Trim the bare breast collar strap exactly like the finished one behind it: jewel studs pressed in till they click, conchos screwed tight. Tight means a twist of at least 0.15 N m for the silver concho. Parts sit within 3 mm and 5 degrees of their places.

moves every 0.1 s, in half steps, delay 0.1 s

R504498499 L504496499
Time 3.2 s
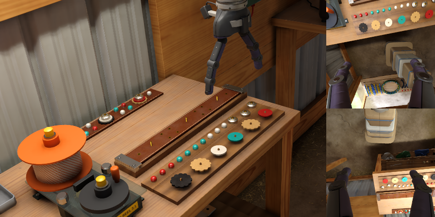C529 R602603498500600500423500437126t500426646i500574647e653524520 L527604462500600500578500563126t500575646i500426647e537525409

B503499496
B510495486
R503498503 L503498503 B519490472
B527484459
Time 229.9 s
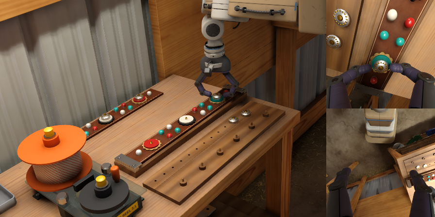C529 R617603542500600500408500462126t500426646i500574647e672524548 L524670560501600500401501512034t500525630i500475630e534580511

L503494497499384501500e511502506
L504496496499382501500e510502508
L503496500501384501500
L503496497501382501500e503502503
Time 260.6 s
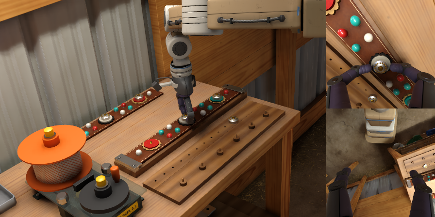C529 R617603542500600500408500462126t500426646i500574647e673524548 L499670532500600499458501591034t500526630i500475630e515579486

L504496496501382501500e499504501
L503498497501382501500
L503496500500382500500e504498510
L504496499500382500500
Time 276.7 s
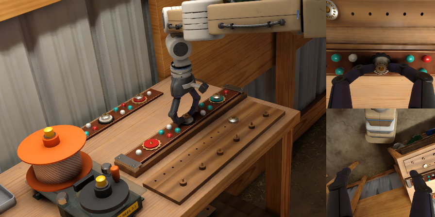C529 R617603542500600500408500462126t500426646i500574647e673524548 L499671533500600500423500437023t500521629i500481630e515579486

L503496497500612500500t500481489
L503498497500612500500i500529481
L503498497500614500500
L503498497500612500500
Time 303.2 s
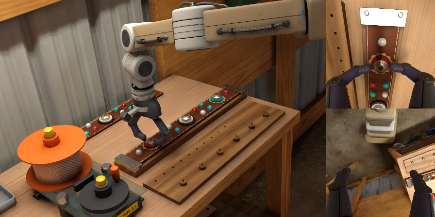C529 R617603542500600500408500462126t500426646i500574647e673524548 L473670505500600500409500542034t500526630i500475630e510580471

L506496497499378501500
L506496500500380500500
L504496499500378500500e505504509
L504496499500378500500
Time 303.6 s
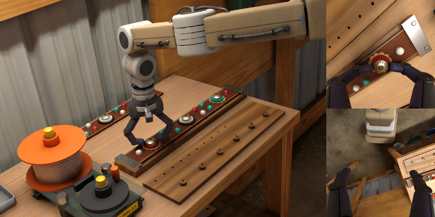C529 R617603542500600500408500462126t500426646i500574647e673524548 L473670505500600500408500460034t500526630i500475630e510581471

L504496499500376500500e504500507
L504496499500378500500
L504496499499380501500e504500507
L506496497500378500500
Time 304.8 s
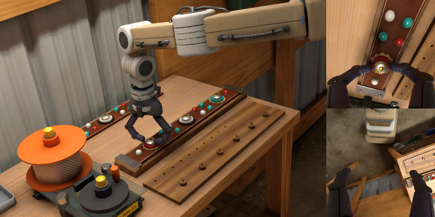C529 R617603542500600500408500462126t500426646i500574647e673524548 L473670505500600500599500484028t500523631i500478631e510582471

L506498497499424501500t500502500i500505500
L504498499500478500500t500501499i500502499
L504498499500542500500t500498498i500506497
L506496500500592500500t500494497i500509496
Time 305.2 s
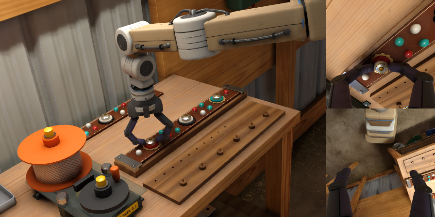C529 R617603542500600500408500462126t500426646i500574647e673524548 L473670505500600500600500506026t500523630i500480631e511583472

L507494499501618501500t500493497i500509495
L507494499501620499500t500493498i500510496e503486503
L506496497500622500500
L504496499500622500500
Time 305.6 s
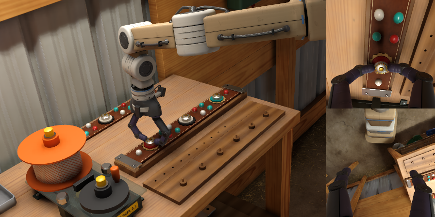C529 R617603542500600500408500462126t500426646i500574647e673524548 L473670505500600500570500429024t500522630i500481630e510580471

L506496497500620500500
L506498497500622500500
L504498499500622500500
L503500497500620500500t500497499i500503500
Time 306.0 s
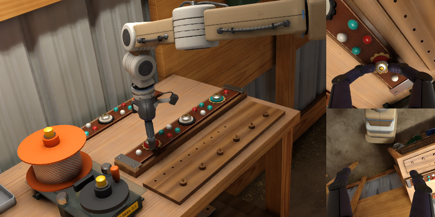C529 R617603542500600500408500462126t500426646i500574647e673524548 L474670505500600500492500400022t500521629i500482629e510578471

L503500497500620500500e501486510
L503500497500622500500
L504500499500622500500
L504502499500620500500e501502507
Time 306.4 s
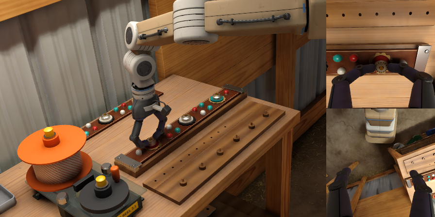C529 R617603542500600500408500462126t500426646i500574647e672524548 L474670505500600500420500440022t500521629i500482630e510575471

L504502499500622500500
L504500499500620500500e501506507
L504500499500622500500
L504502499500622500500e501506507
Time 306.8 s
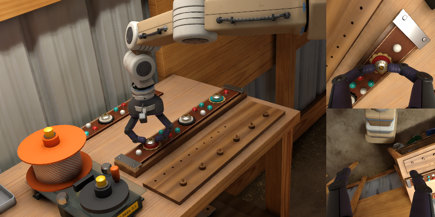C529 R617603542500600500408500462126t500426646i500574647e672524548 L474670505500600500402500521022t500521629i500482630e510575471

L503500500500622500500
L503500500500624500500e502512509
L503500500500624500500
L504502499500620500500
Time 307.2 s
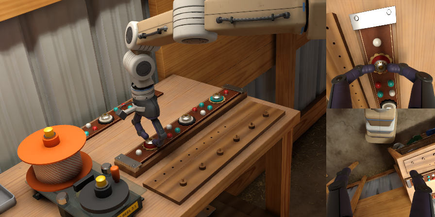C529 R617603542500600500408500462126t500426646i500574647e673524548 L473670505500600500451501587022t500521629i500482630e510575472

L504502499500624500500e501504507
L504500499500624500500
L504500499501620499500e500506506
L503502500501622499500
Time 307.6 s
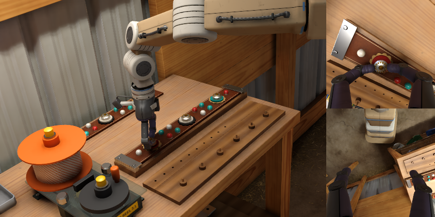C529 R617603542500600500408500462126t500426646i500574647e673524548 L473670505500600500535500594022t500521629i500481630e510575472

L503502500500622500500
L506500500501614501500
L504500499500574500500
L504500499500530500500
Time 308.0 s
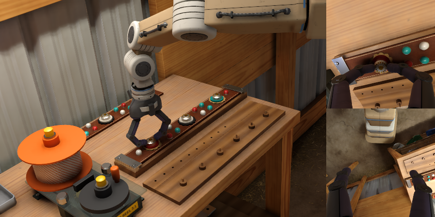C529 R617603542500600500408500462126t500426646i500574647e673524548 L473670505500600500589500546022t500520629i500481630e510573472

Lt500499500i500505499
hold
Li500504499
Lt500499500i500501500
Lt500501500i500499500
Lt500503500i500497500
Lt500506500i500495500
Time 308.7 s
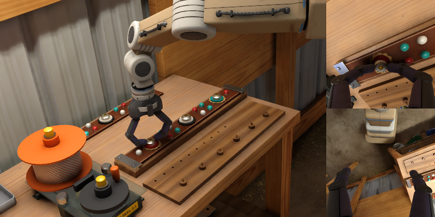C529 R617603542500600500408500462126t500426646i500574647e673524548 L473670505500600500590500543024t500522629i500481629e510573472

hold
Lt500502500
Li500498500
Lt500500501i500498501
hold
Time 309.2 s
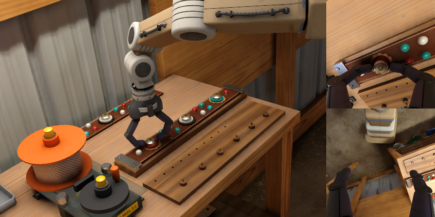C529 R617603542500600500408500462126t500426646i500574647e673524548 L473670505500600500590500544033t500526629i500476630e510573472

L504496499500492500500
L504496499500456500500
L504496499500414500500
L503494497500390500500
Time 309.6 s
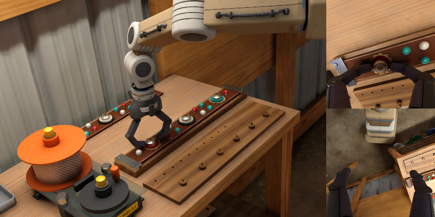C529 R617603542500600500408500462126t500426646i500574647e673524548 L473670505500600500573500568034t500526630i500475631e510574472

L504496496500386500500
L506496497501386501500
L506496497499386501500
L506496497500386500500
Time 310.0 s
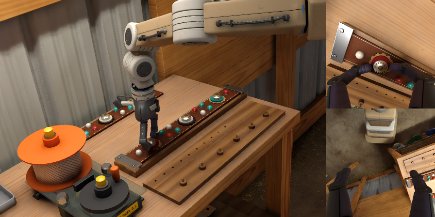C529 R617603542500600500408500462126t500426646i500574647e673524548 L473670505500600500501500600034t500526630i500475631e510577471

L506496500500384500500
L504496499500384500500
L504496499499384501500
L506496497499384501500
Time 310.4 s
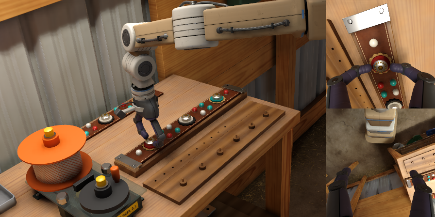C529 R617603542500600500408500462126t500426646i500574647e673524548 L473670505500600500428500569034t500526630i500475631e510579471

L506496497500386500500
L506496497500384500500
L504496499500384500500
L506496500500384500500e502502511
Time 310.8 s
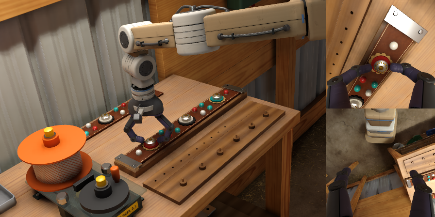C529 R617603542500600500408500462126t500426646i500574647e673524548 L473670505501600500400501497034t500526630i500475631e510581471

L504496499499384501500
L504496499500384503500e498500507
L504496499501384501500
L504496499500386500500e504500507
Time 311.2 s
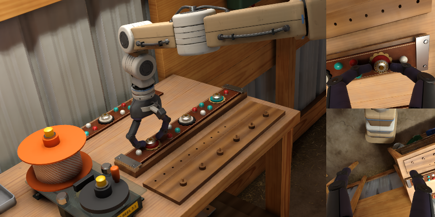C529 R617603542500600500408500462126t500426646i500574647e673524548 L473670505500600500434500425034t500526630i500475631e510581471

L504498496500386500500t500494500i500505500
L504498499500386500500
L506498497500392500500i500505500e504506510
L504498499500428500500t500502500i500505500
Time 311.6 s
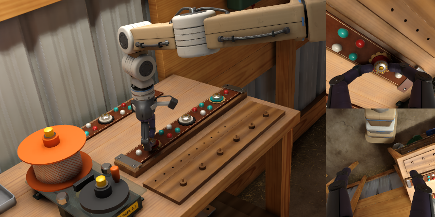C529 R617603542500600500408500462126t500426646i500574647e673524548 L473670505500600500507500400026t500522630i500479631e510582471

Lt500499499i500505498
Lt500490494i500516491
L506498497500508500500t500482490i500525483
L506496497500546500500t500481489i500527482
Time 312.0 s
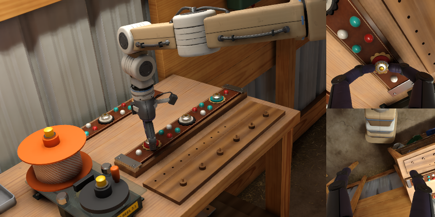C529 R617603542500600500408500462126t500426646i500574647e673524548 L473670505501600500518500402024t500522629i500481629e511582472

L506496497500590500500t500480489i500528482
L506496497501614501500t500480489
L506496497501622501500i500529481
L506498497500622500500t500480488
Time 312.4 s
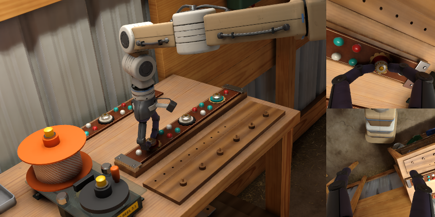C529 R617603542500600500408500462126t500426646i500574647e673524548 L473670505500600500449500414024t500521630i500481630e510580471

L506498497500622500500
L506498497500620500500
L506498497500620500500
L504498499500622500500
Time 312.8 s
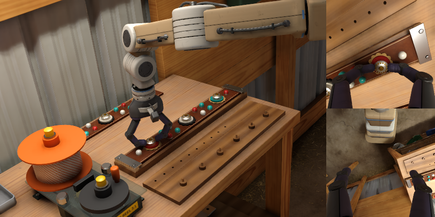C529 R617603542500600500408500462126t500426646i500574647e673524548 L474670505500600500402500482024t500521630i500481630e510578471

L504498499500620500500
L504498499500622500500
L504498499500620500500
L504498499500620500500
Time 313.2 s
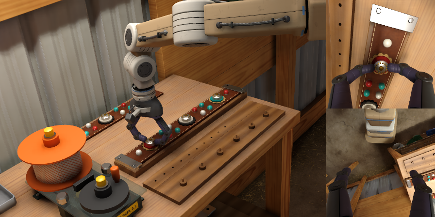C529 R617603542500600500408500462126t500426646i500574647e673524548 L474670505500600500421500562024t500521630i500481630e510576471

L504498499500622500500
L504498499500620500500e500504508
L503498500500620500500
L503498500500622500500e502508509
